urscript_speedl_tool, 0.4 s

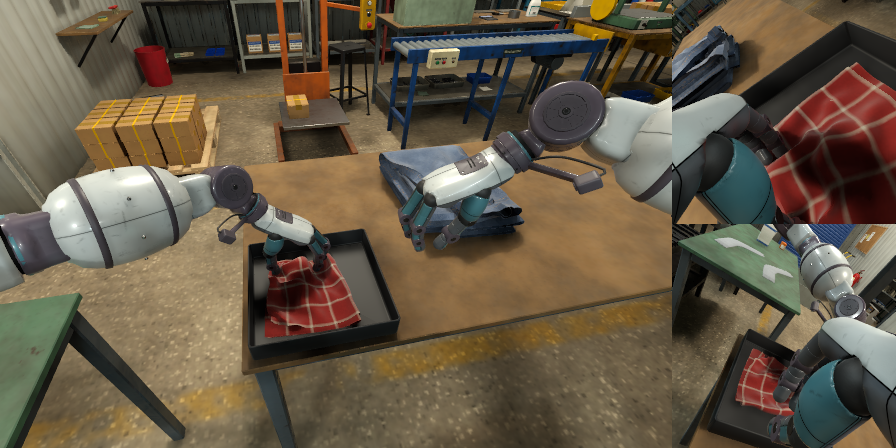R 162 385 399, -15 99 0, -99 -15 -4, 16, tips 21 40 153, 30 77 155, 6 76 155. L -94 570 503, -1 100 0, -98 -1 -20, 75, tips 21 -12 154, 30 -105 154, 6 -110 154. Base. Head -12 41. Camera 597, 0 66 75, 100 0 0

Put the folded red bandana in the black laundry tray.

speedl(in_tool([0.000, 0.000, 0.000, 0.00, 0.00, 0.00]), a=5) # right
rq_move(220) # right
set_thumb([0.000, 0.000, 0.000]) # right
set_index([0.000, 0.000, 0.000]) # right
set_middle([0.000, 0.000, 0.000]) # right
speedl(in_tool([0.000, 0.007, -0.001, -0.02, 0.00, -0.01]), a=5) # left
rq_move(97) # left
set_thumb([0.000, 0.000, 0.000]) # left
set_index([0.000, 0.000, 0.000]) # left
set_middle([0.000, 0.000, 0.000]) # left
set_base([0.000, 0.000, 0.000])
set_head([0.00, 0.00])
